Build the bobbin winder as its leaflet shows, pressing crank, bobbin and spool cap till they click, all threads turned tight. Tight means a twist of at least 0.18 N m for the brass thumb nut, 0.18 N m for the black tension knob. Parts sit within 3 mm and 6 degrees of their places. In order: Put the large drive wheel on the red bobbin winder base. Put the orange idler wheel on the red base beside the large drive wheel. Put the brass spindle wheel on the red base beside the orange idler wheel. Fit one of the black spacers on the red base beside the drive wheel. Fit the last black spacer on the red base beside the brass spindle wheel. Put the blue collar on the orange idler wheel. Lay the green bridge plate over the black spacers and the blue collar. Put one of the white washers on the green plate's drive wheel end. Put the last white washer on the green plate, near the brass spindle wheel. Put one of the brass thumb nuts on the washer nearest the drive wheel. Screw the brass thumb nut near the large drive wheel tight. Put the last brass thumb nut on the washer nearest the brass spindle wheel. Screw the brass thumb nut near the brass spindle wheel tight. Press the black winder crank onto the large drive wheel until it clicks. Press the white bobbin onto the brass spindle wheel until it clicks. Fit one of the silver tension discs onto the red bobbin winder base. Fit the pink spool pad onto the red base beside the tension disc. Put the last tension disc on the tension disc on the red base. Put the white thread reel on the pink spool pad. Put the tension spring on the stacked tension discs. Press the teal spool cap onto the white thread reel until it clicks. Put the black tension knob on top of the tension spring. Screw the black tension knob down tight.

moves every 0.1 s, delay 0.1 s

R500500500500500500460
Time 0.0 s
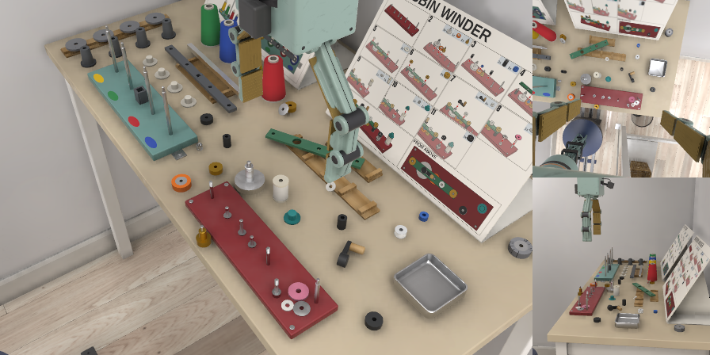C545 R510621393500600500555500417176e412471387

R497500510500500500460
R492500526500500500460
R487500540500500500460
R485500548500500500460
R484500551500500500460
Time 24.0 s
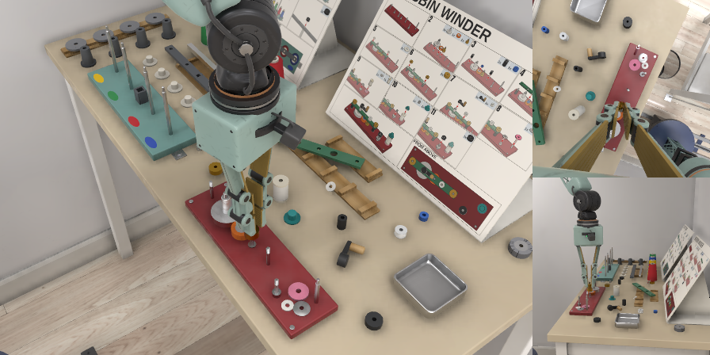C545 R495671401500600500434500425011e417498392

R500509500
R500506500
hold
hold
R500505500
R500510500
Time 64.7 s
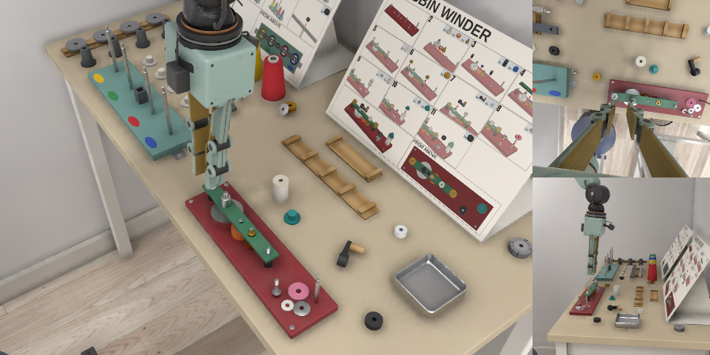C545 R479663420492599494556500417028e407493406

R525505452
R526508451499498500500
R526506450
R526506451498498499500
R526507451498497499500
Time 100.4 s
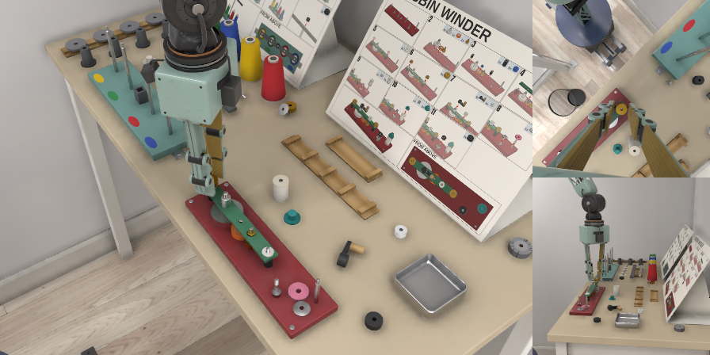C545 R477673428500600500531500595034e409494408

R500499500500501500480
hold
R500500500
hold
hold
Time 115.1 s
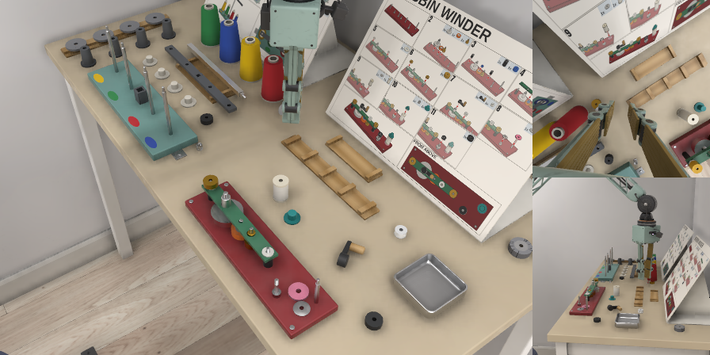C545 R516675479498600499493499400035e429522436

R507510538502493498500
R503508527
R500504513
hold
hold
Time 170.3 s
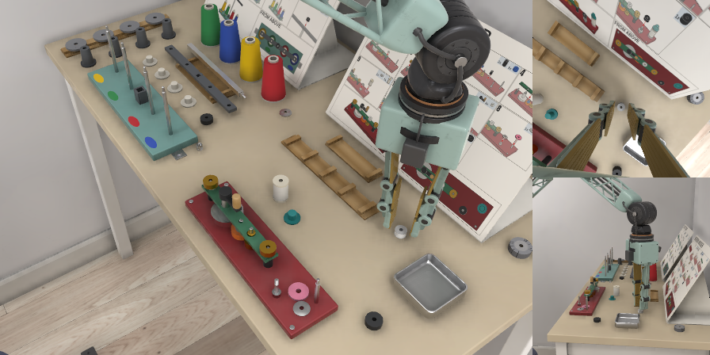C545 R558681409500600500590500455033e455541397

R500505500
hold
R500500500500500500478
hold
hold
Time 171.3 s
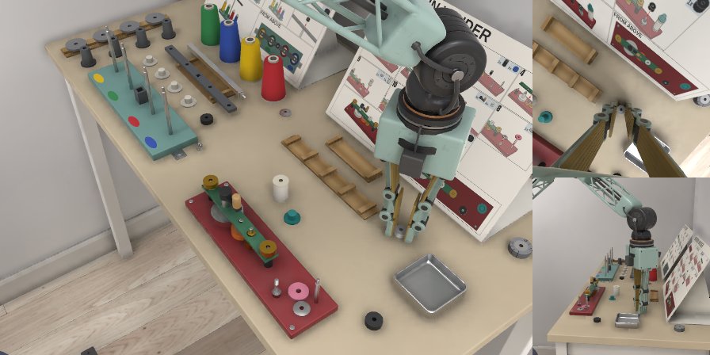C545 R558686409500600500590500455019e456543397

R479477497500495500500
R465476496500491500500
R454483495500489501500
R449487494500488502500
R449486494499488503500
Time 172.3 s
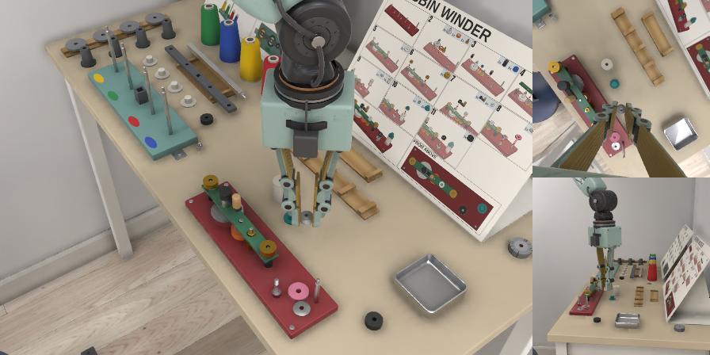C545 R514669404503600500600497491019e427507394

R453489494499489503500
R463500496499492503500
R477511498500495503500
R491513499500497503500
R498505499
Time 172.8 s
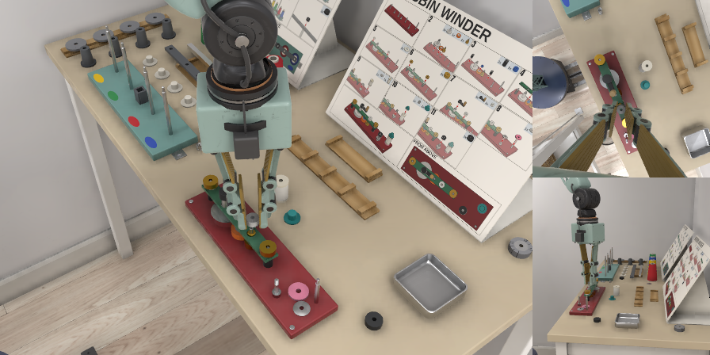C545 R496668402502600500600498505019e415496392

R500500500
hold
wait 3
R501499500
hold
hold
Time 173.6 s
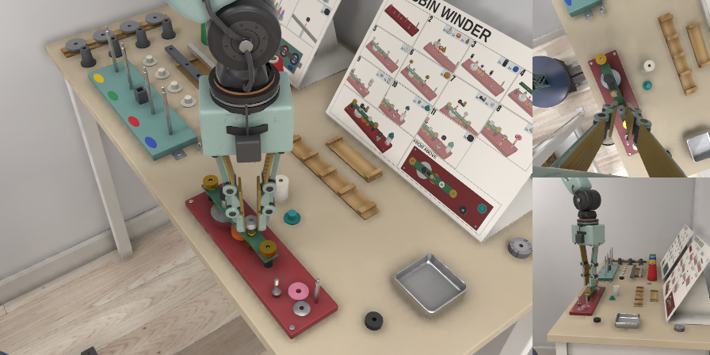C545 R495669402500600500600500506019e416497392

hold
R499503499
R499505499
R500508500
R500508500
R500506500
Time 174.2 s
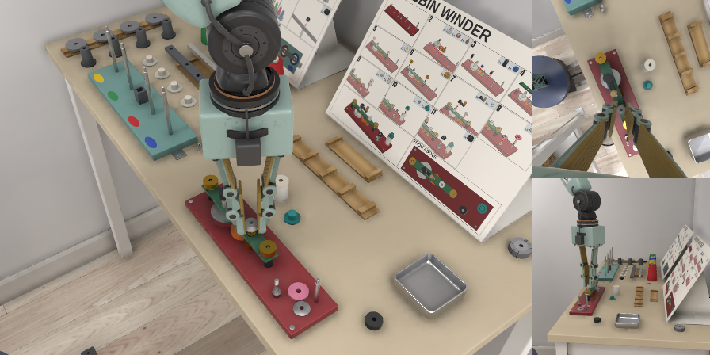C545 R495671401500600500600500506019e417498392

hold
hold
R500502500
R500504500
R500506500
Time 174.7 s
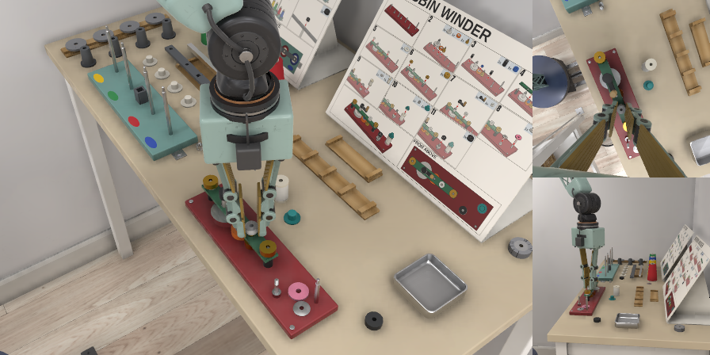C545 R495673401500600500600500506019e418499392

R500506500
R500508500
R500509500
R500509500
hold
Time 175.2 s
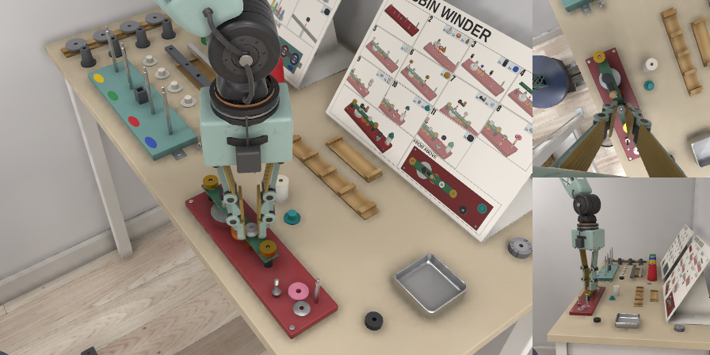C545 R495674401500600500600500506019e419500393

hold
hold
R500503499
R500499499
R500495500
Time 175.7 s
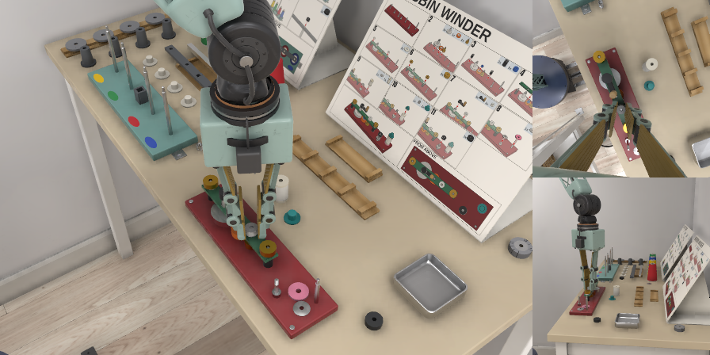C545 R495674401500600500600500506019e419500393

R500493500
R500494500
R500496500
R500497500
R500497500
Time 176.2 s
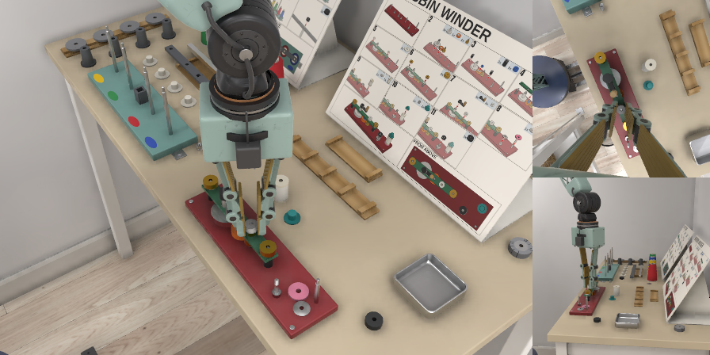C545 R495672401500600500600500506019e418498392

hold
hold
R500503500
R500507500
R500508500
R500504500500500500513
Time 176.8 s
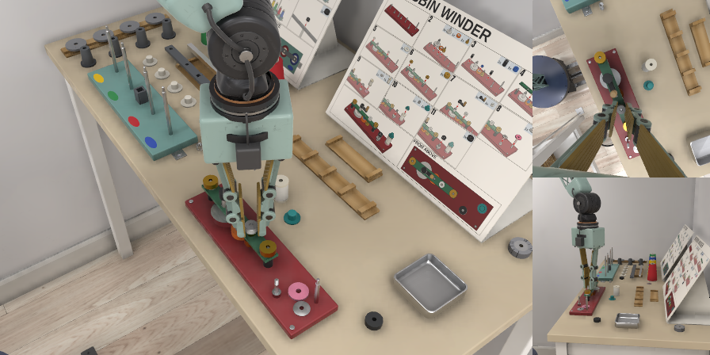C545 R495673401500600500600500506019e418499392

hold
hold
hold
R500498500
R500485500
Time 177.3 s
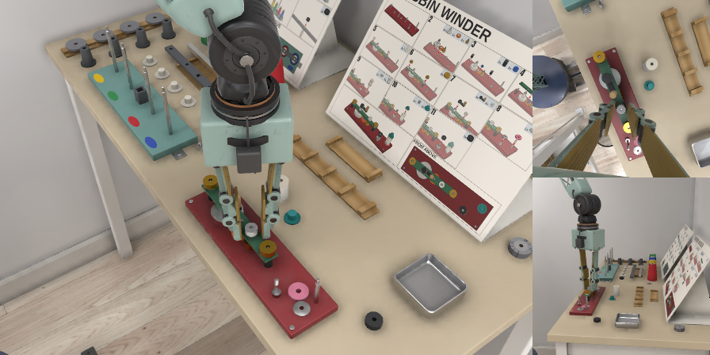C545 R495674401500600500600500506032e419500393

R501472497500501500500
R508470485500503500500
R517478472500506500504
R522488462500509501500
R523492458500510501500
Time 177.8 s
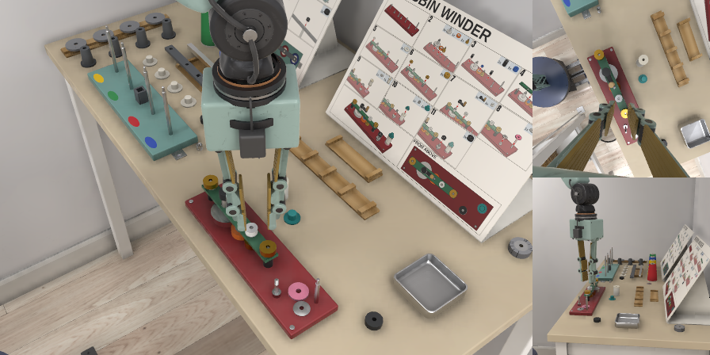C545 R499663395501600500600499502032e414495389

R524496457500510500500
R524498458499509500500
R522503461499508500500
R519513466499508499500
R512529479
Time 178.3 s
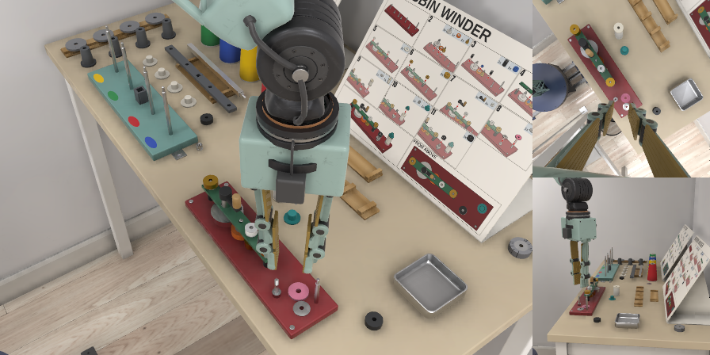C545 R511660374499600501599501484036e421501376

R504540494
R500540501498500499500
R499530501
R500516500
hold
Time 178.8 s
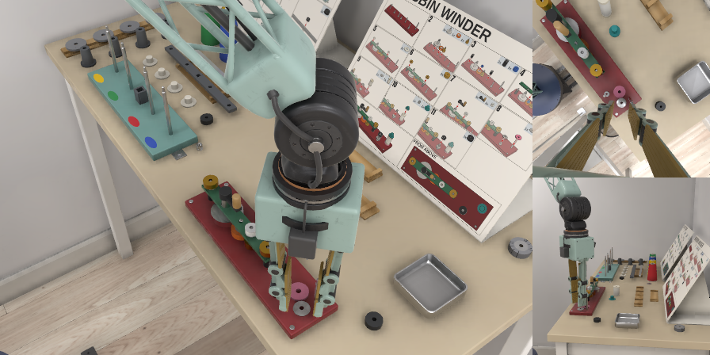C545 R514676368499600501598501480036e431510373

hold
hold
R499508501
R499513501
R500512501
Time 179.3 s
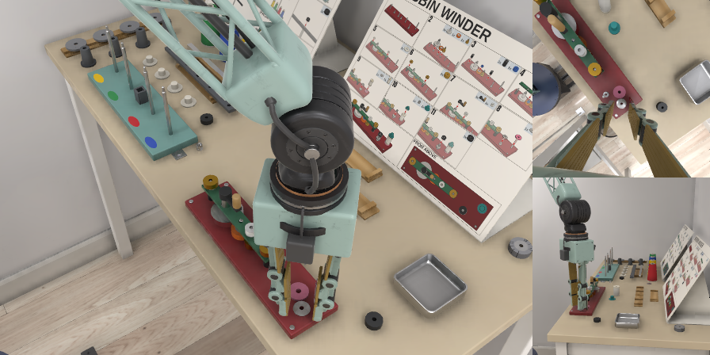C545 R514680368500600500598500480036e432510374

R500504500
R500502500500500500490
R500502500500500500490
R500502500500500500490
R500502500500500500489
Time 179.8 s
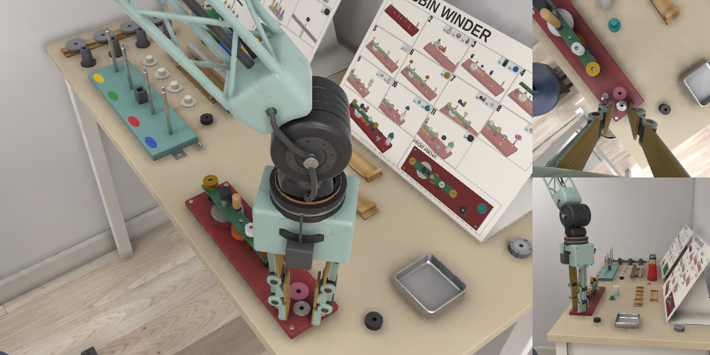C545 R514682368500600500598500480031e433512374

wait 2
R500501500
R500499500
R500495500
R500482500
R500470500
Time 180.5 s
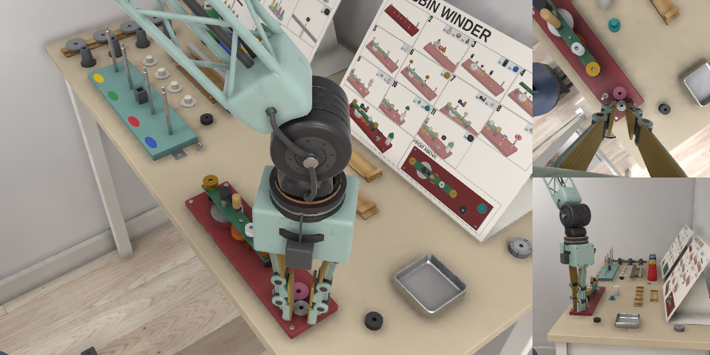C545 R514682369500600500598500480024e432511374

R498460501
R494460504
R483474512
R475495519
R479514516
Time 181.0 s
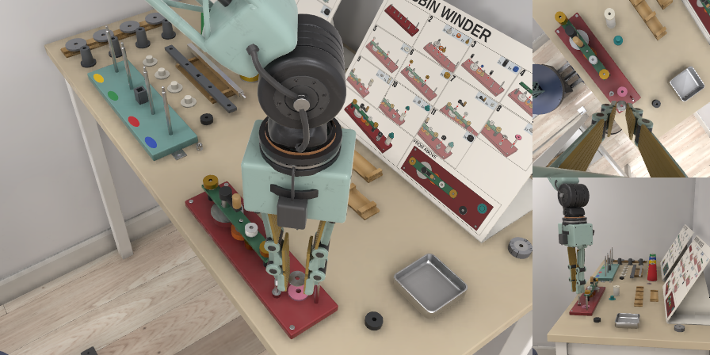C545 R510664371501600500598499480024e421501375

R489520508
R497516501
hold
hold
R500500500
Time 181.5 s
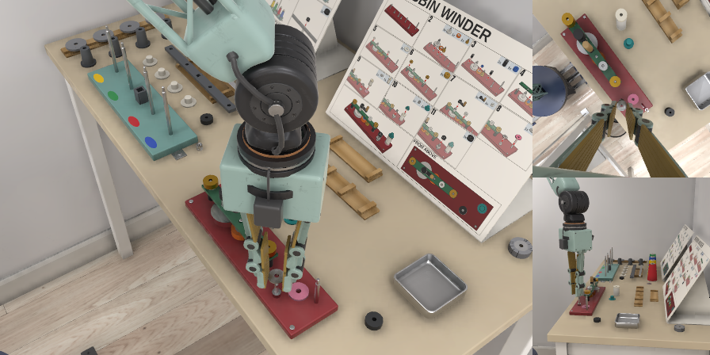C545 R504671375500600500598500480024e422502378

hold
R500503500
R500505500
R500508500
R500509500
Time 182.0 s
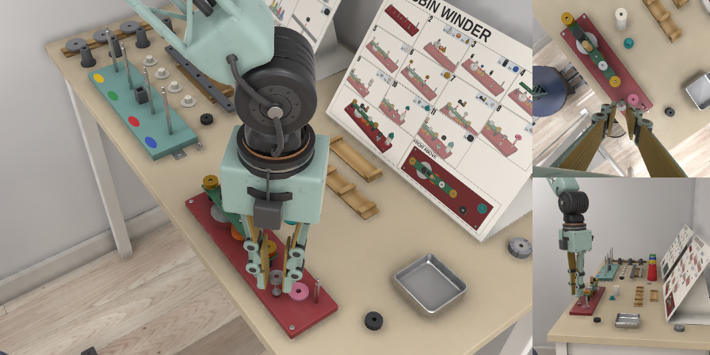C545 R504671375500600500598500480024e423502378

R500507500
hold
hold
hold
R500506500
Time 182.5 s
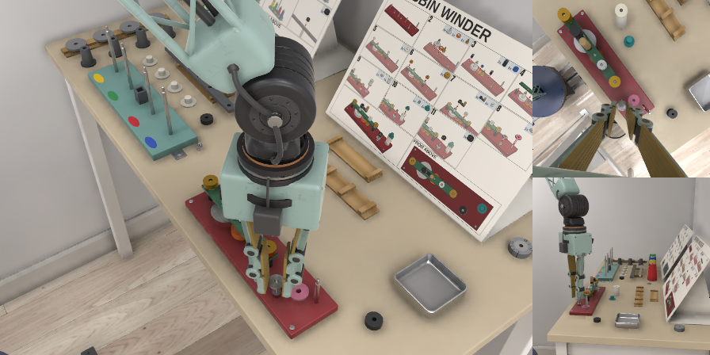C545 R504674375500600500598500480023e424503378

R500513500
R501515500
R501512501
R500507501
R500505500500500500514
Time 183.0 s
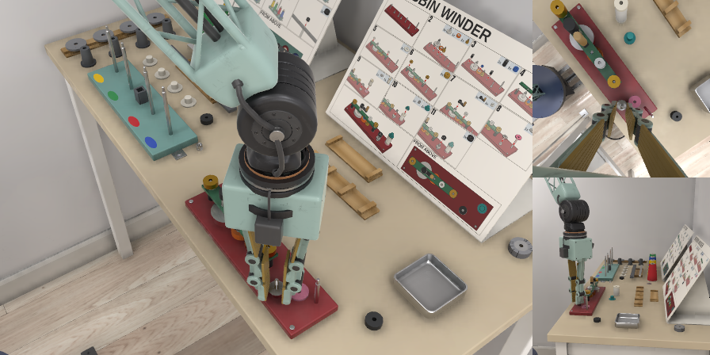C545 R504679375500600500598500480023e427506377

hold
hold
hold
R500497500
R500483500
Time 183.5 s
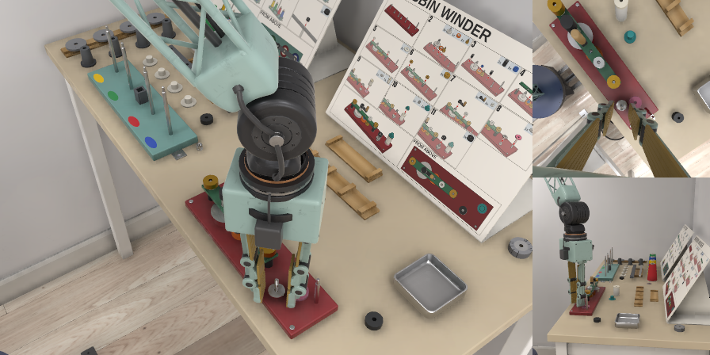C545 R504681375500600500598500480037e428507377

R500468501500501500500
R502461501500505500500
R506466502500511500507
R507480502500521500500
R506492502500531501500
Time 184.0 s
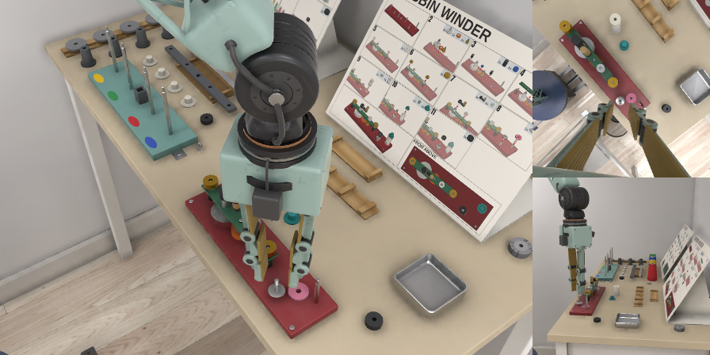C545 R505668375501600500597499475037e420500378

R506500502501536501500
R507502502500537500500
R508502502500537500500
R508502503500537500500
R507503502500536500500
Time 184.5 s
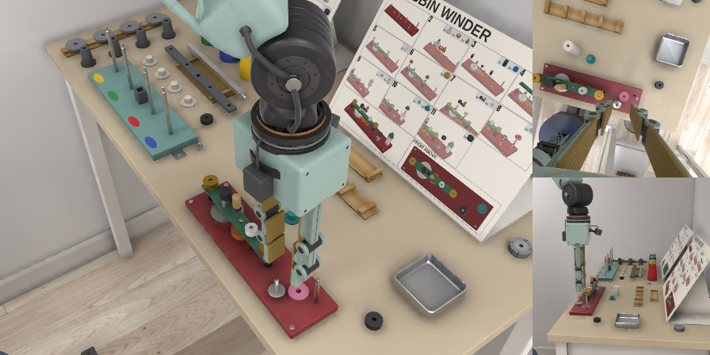C545 R509664377500600500560500420044e421501379

R506506503500535500500
R507516502500528500500
R507526502500519499500
R505531502500509499500
R501529501
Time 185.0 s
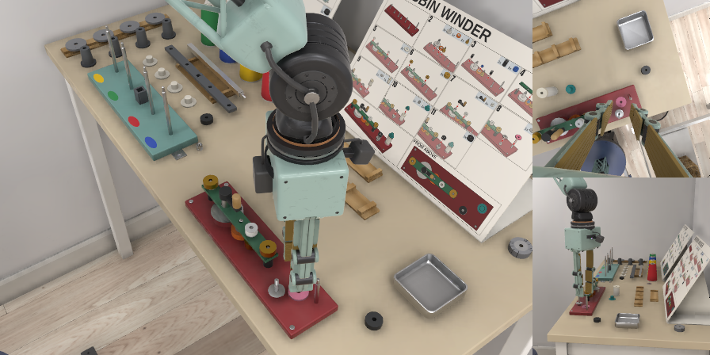C545 R513671378499600500508500400044e427506379

R500517500
hold
R499499500
hold
hold
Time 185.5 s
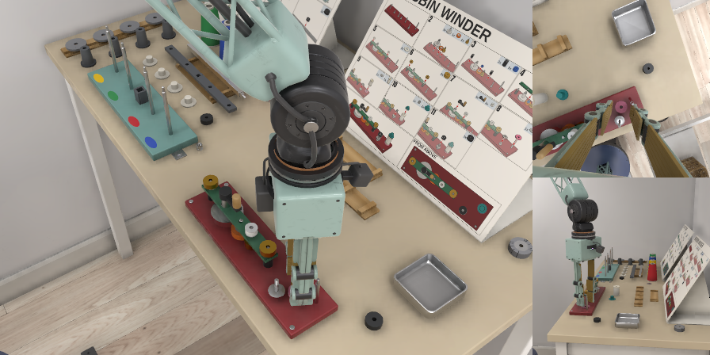C545 R513679378500600500506500400044e431510379

hold
R500507500
R500512500
R501511500
R500504500
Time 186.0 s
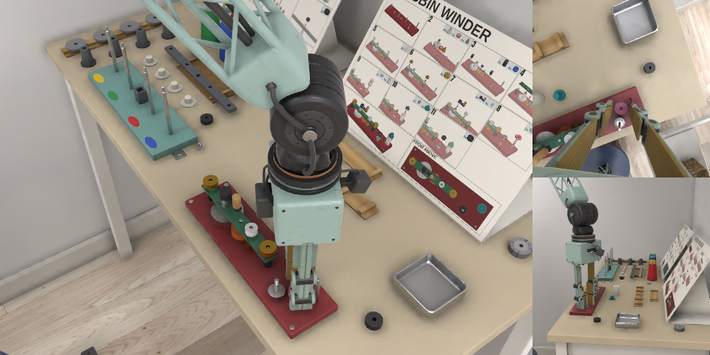C545 R513682378500600500506500400044e432511379

R500501500500500500490
R500501500500500500483
hold
hold
hold
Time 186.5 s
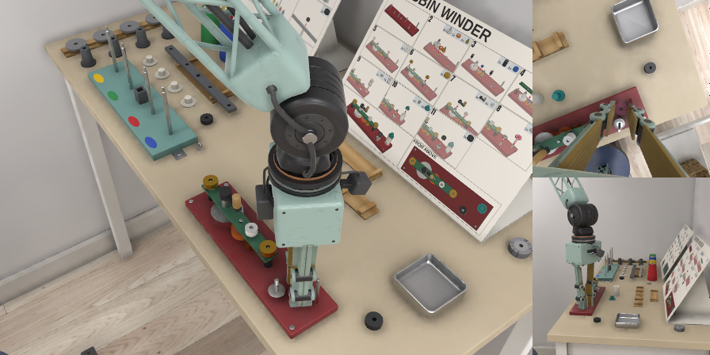C545 R513682378500600500506500400029e433512379

R500498500
R500494500
R500482500
R500470500
R501460500
R504458498
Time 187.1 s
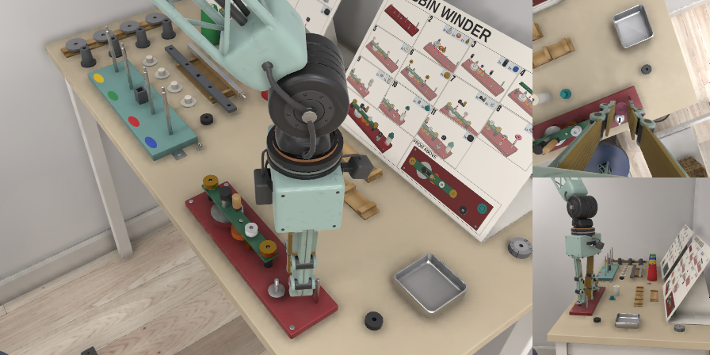C545 R513673378501600500506500400029e429508379

R513465491
R520478486
R517501489
R507517495
R502517499
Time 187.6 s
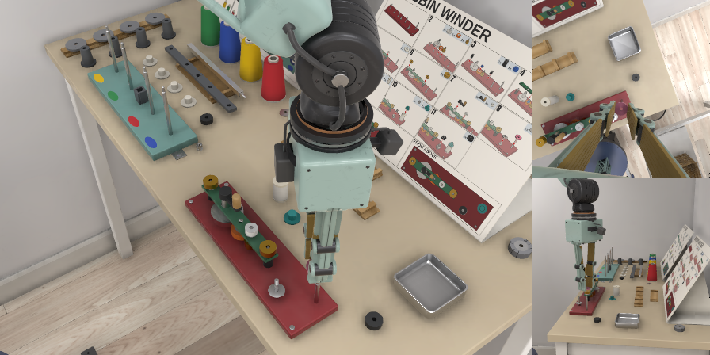C545 R520662374500600500507500400029e426505377

hold
hold
hold
R500503499
R501506499
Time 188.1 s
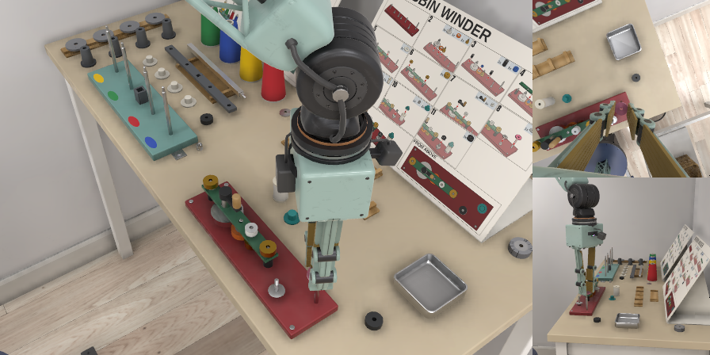C545 R520665374500600500506500400029e428507377

R501509499
R500509500
hold
R500502500
hold
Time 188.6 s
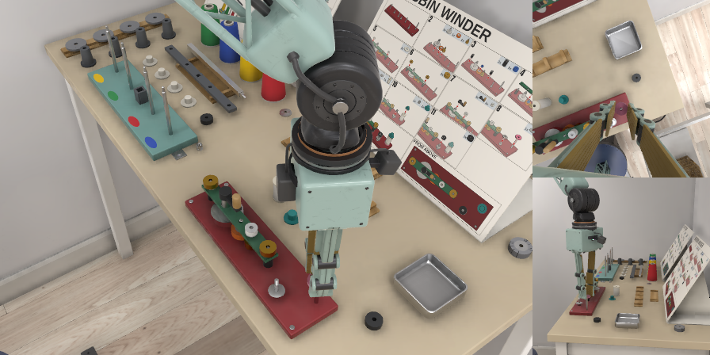C545 R520669373500600500506500400029e429508377

hold
R499510500
R500520500
R500525500
R500521500
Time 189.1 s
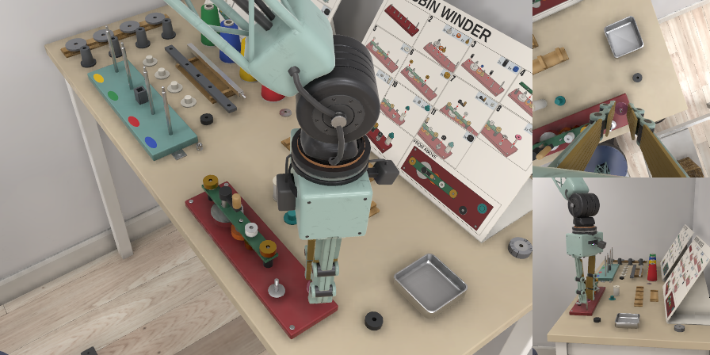C545 R520673373500600500506500400029e431510377

R500517500
R500515500
R500511500
R500505500500500500515
hold
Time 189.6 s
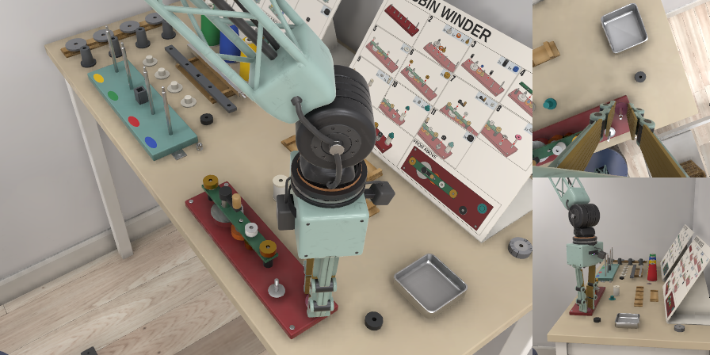C545 R520682373500600500506500400029e436515376

hold
hold
hold
hold
R500498500
R500484500
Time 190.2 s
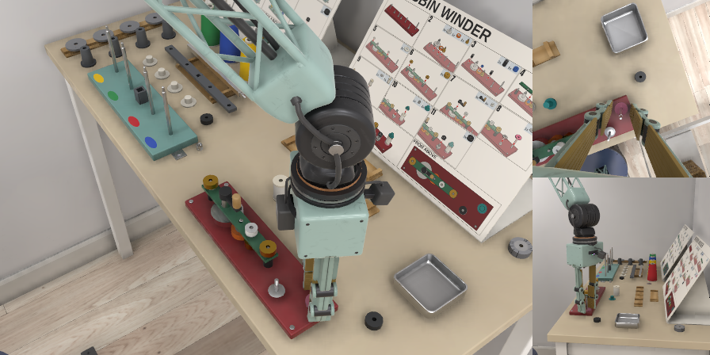C545 R520682373500600500506500400044e436515376

R500466501
R500453505
R500454512500501500493
R497469529500505501500
R496486545500510501500
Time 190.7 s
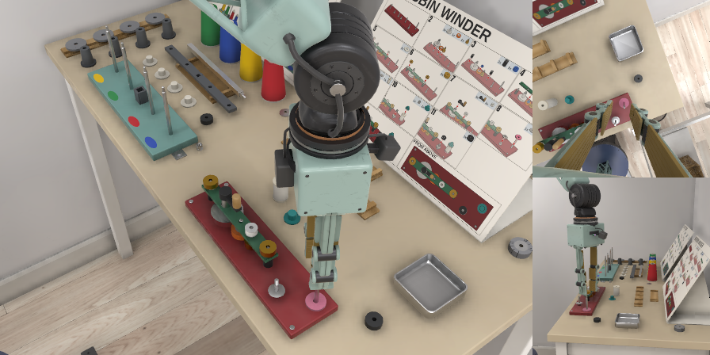C545 R520663377501600500505500400039e427506378

R497500554500511501500
R496504554500510501500
R495506554501510500500
R495507554501510500500
R495506554501510500500
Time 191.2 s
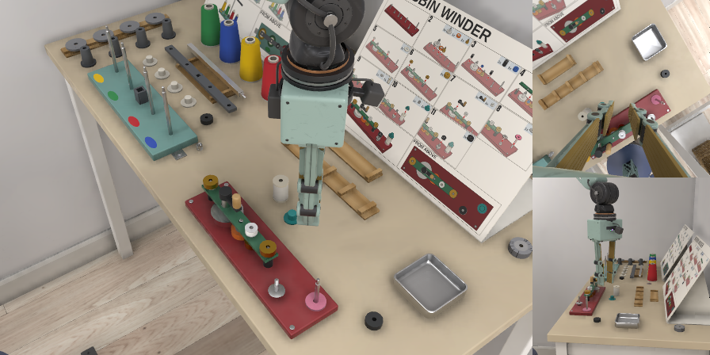C545 R518663402500600499487499401037e425505393

R496506553501510500500
R496506553502510500500
R496506554502510500500
R496506554502510500500
R496505554501509500500
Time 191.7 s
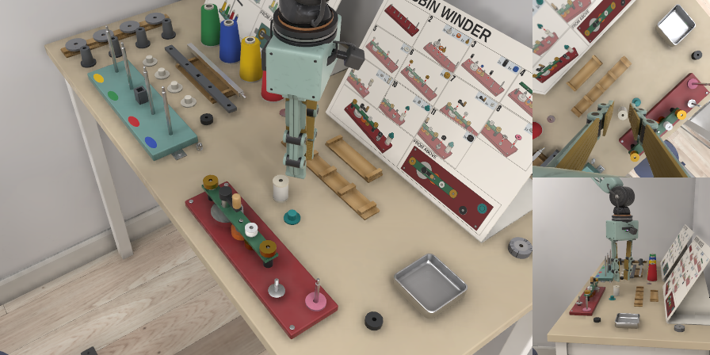C545 R516666431500600499468499405037e426508409

R496505553501509500500
R496506554502510500500
R496506553502510500500
R496506553502510500500
R496506554501510499500
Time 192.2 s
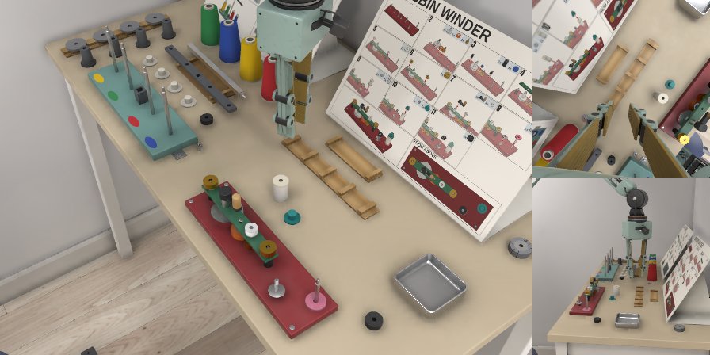C545 R514669463499600499449499414037e426514425

R496506553501510499500
R496511552502510500500
R496518547502510500500
R497525533
R499529517502502499500
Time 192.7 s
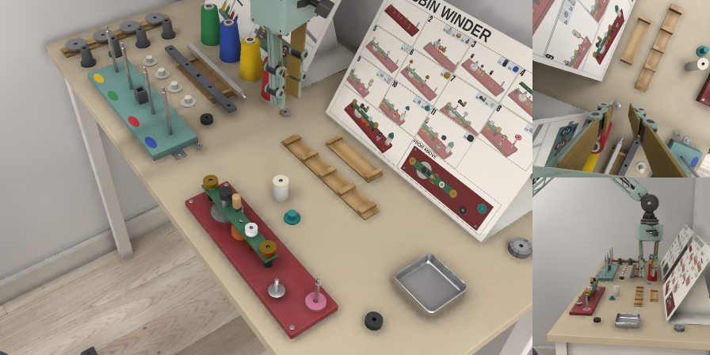C545 R511675490499600498434498425037e427523442

R500521505
hold
R500499499
hold
hold
